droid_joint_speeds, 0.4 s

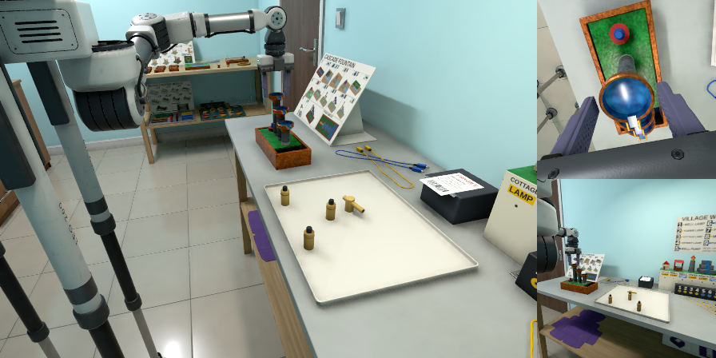R joints -77 106 89 86 74 92 -94, 712 309 1002, 0 0 -100, 100 -8 0, 63. Torso joints 625. Base. Camera 315 -689 1262, 29 83 -48, 93 -35 -4

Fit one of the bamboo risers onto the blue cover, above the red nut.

[0.04, 0.12, -0.13, 0.18, -0.20, 0.07, -0.27, 0.69, -0.001, 0.000, 0.000, 0.000]
